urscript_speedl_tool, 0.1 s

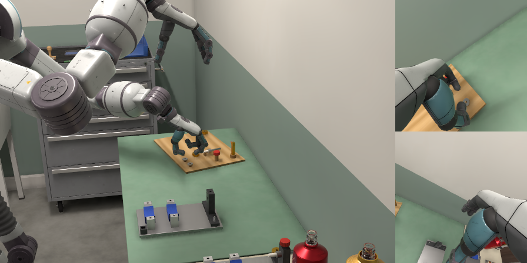R -51 369 1521, 0 100 0, 100 0 3, 119, tips 21 -14 152, 30 130 154, 6 130 155. L -44 832 1844, -1 100 1, -98 0 -18, 18, tips 24 -31 133, 25 -85 135, 8 -54 93. Camera 892, -1 37 93, 100 2 0

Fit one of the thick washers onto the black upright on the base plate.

speedl(in_tool([0.000, 0.000, 0.000, 0.00, 0.00, 0.00]), a=5) # right
rq_move(0) # right
set_thumb([0.000, 0.000, 0.000]) # right
set_index([0.000, 0.000, 0.000]) # right
set_middle([0.000, 0.000, 0.000]) # right
speedl(in_tool([-0.011, -0.002, 0.040, 0.00, 0.00, 0.00]), a=5) # left
rq_move(217) # left
set_thumb([0.000, 0.000, 0.000]) # left
set_index([0.000, 0.000, 0.000]) # left
set_middle([0.000, 0.000, 0.000]) # left
